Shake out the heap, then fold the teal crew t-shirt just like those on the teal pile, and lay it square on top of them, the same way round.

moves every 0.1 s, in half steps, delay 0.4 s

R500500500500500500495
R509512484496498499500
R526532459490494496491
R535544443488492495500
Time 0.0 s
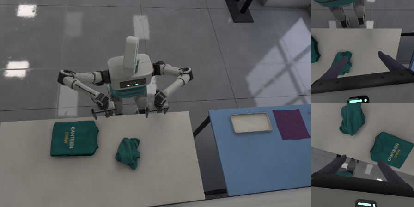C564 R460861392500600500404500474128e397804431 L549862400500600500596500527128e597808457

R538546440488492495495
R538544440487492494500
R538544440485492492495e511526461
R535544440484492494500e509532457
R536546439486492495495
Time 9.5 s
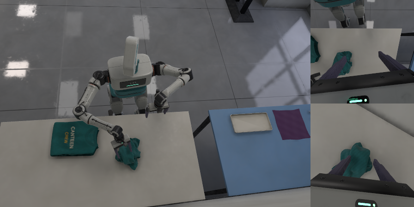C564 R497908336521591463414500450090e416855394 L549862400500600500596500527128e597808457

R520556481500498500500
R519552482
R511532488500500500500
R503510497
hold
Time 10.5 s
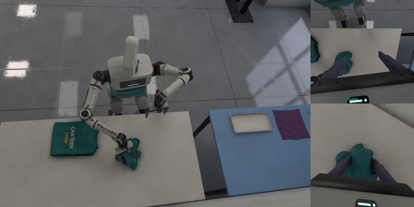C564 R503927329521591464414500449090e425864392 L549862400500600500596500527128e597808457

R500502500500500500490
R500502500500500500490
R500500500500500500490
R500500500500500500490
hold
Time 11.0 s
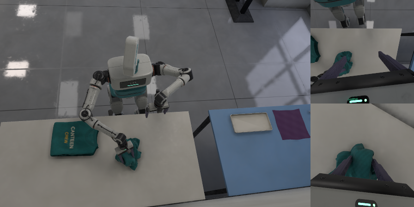C564 R503927329522591464414500449072e424864392 L549862400500600500596500527128e597808457

hold
R500500500500500500497
R500500500500500500490
hold
R499500499499500501509
hold
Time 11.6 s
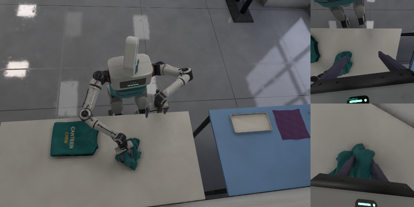C564 R504927329522591464414501449058e424864392 L549862400500600500596500527128e597808457

R501502499500500500500
hold
hold
R500500500500500500490
R500500500500500500490
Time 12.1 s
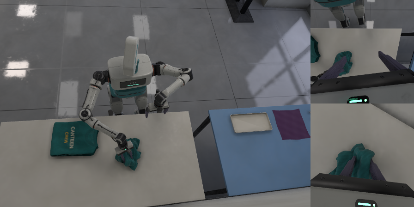C564 R503926329521591464414500449051e424864392 L549862400500600500596500527128e597808457

R500500500500500500490
R500500500500500500490
R500500500500500500490
R500500500500500500490
R500500500500500500490
R500502500500500500490
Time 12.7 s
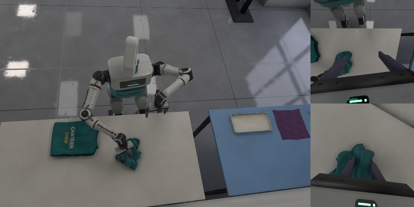C564 R504927329522591464414500449050e425864392 L549862400500600500596500527128e597808457

hold
hold
hold
hold
R500500500500500500490
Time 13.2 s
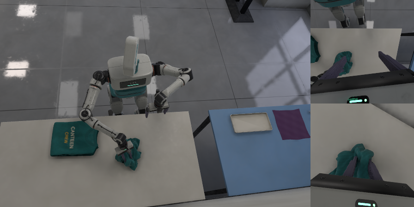C564 R504927329522591464414501449039e424864392 L549862400500600500596500527128e597808457

R500500500500500500490
R500500500500500500490
R500500500500500500490
R500500500500500500490
R500500500500500500494
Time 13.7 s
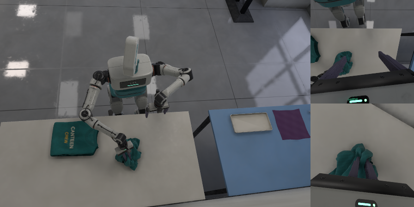C564 R504927329522591464414501449021e424864392 L549862400500600500596500527128e597808457

R500500500500500500494
hold
hold
hold
hold
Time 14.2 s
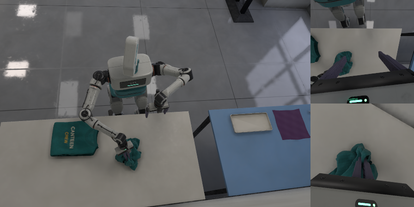C564 R504926329522591464414501449007e424864392 L549862400500600500596500527128e597808457

hold
R503466503494500497500e487480502 L514500502498498509500
R506428508490498493500e479468503 L527498503495496517500
R508412510488498492500e475464504 L534498507494494519500
R508414510488498492500 L530498505494494519500
R506414508488498492500 L529498504495494520500
R508412510488498492500 L531496504495494520500
R508414510487496494500 L533496505495494517500
R508414510488496492500 L533498505495494517500
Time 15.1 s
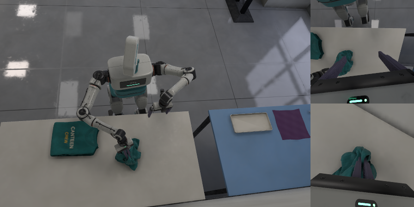C564 R505912331526587458415501448007e419857393 L555862401489599496595512530128e608813463

R506414511488498492500 L531498504494496519500
R508414510488498492500e492466506 L531496504494496519500
R508414510490498493500 L533496505495494520500
R506414511488498492500 L531496504495494520500
R508416512488496492500 L531496504495494517500
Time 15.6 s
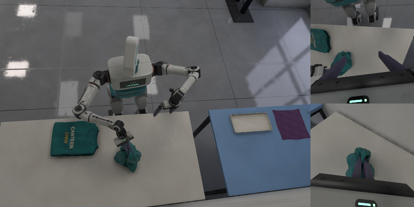C564 R507888334534579449416501445007e415850395 L563861402471595490589531534128e619821473

R508414510488496492500 L531496504495494517500
R506414511488498492500 L529496504494494519500
R506412511487498494500e500464508 L524494503495494520500
R508412512488498492500 L516490501495494520500
R506412511487498491500 L507488501494494519500
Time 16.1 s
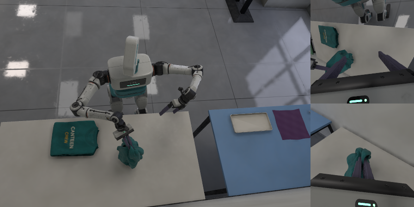C564 R509864337541570441418500443007e414842397 L572860404455588483580548536128e627830482

R506414511487498491500 L501490499495494517500e507512522
R506412514488498489500 L497488497495496517500
R506412514490498491500 L497486497494496519500
R505410512488498492500e505468510 L496486499495494520500
R506410514487498491500e503468511 L496486499495494520500
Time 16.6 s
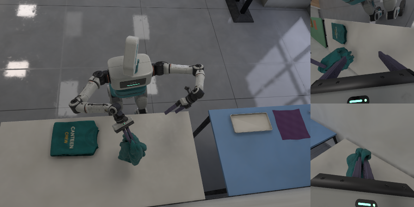C564 R510840340547559434419500442007e414834399 L577858404440577475567564537128e630836489

R506410514487498491500e506472511 L496486499494494519500
R505412512487498491500e510472509 L497486497494494519500
R505412512488498489500e510472509 L499486499494494519500
R505410512488498489500e512472511 L499486499494494519500
R506412514487498491500e515472511 L497486497495496520500
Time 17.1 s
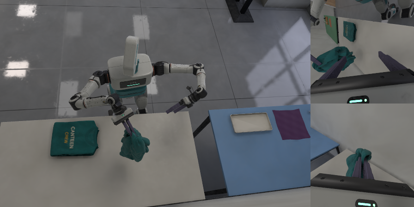C564 R512816344553547429420500440007e416826401 L576854403429563469552577537128e632841494

R506410514487498491500e515470513 L497486497495496520500
R506410514488498489500 L499486499494494519500
R505410515487498491500 L499484499494494519500
R505410515485498489500 L499484499494494519500
R504412514487500488500 L499486499495494520500
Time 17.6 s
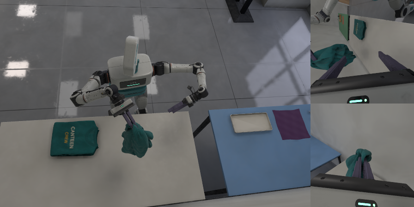C564 R514791347558534426421500439007e420818404 L575850403421547462535587535128e633845499

R504412514488498489500 L499486499495494520500
R505410515487498491500 L499486499494494519500
R505410515487498491500e522466523 L501486499494494519500
R505410515487498491500e523466526 L501484499494496519500
R505410515485498489500e527468527 L500484497494496519500
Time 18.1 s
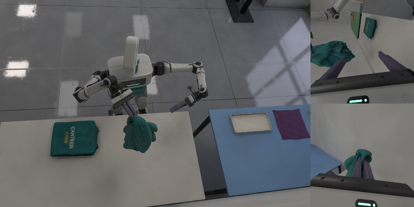C564 R515767351561520424422501437007e426810408 L575846402416530455516593532128e633850505

R505412515487500488500e531470528 L500486497494494519500
R504416514488500489500e534470528 L500486500495494517500
R503446508 L501492501498496511500
L500498500
R497500497499500499500
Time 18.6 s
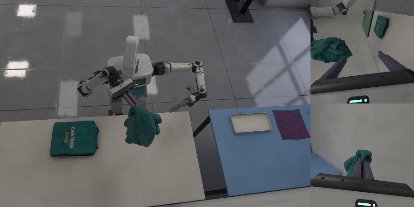C564 R516742355564506424423500436007e434800416 L575842402415512449498596526128e633853509

hold
hold
hold
hold
hold
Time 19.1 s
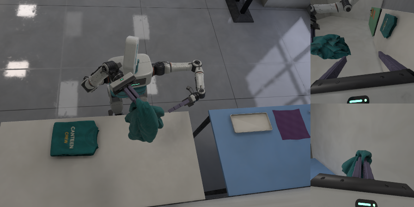C564 R517733357564501424424500436007e437798418 L575841401415505447490596525128e633854511

hold
hold
hold
hold
hold
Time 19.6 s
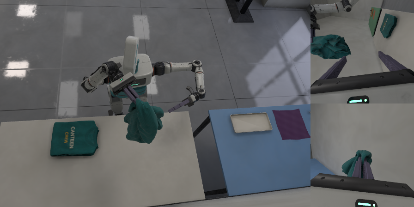C564 R517733357564500424424500436007e437798418 L575841402415505447491596525128e633854511

hold
hold
hold
hold
hold
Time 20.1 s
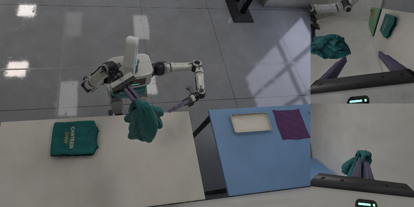C564 R517733357564500424424500436007e437798418 L575841402415505447491596525128e633854511

hold
hold
hold
hold
hold
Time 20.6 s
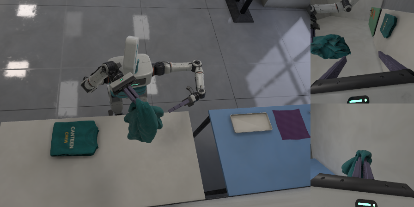C564 R517733357564500424424500436007e437798418 L575841402415505447491596525128e633854511

hold
hold
R503570494506500505500
R504642490513500512500
R500672482519500515500e435566450
R502688486522498517500e437566459
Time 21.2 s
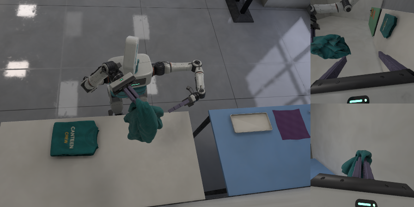C564 R517733357564500424424500436007e437798418 L575841402415505447491596525128e633854511

R506738487528498523500e437584457
R505728486527498521500e451580464
R500520497503498503500e497506497
R498304514479500484500e547428531
R499252528475500480500e568408545
